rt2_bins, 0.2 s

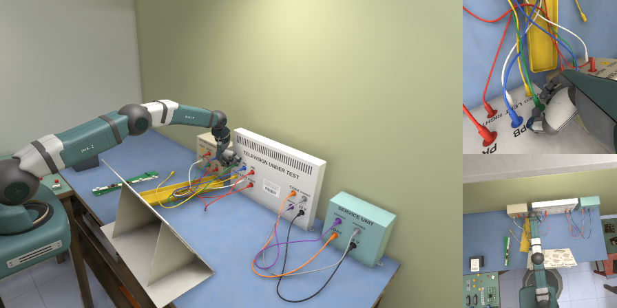R 826 0 124, 53 -53 -66, -9 74 -67, 13, tips 18 27 107, 17 67 108, 7 43 71. Base. Camera 16 -795 720, 63 65 -43, 73 -68 5

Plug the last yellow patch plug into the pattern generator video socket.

0 127 128 129 128 128 128 220 128 128 128 128 128 128 129 128 129 128 128 128
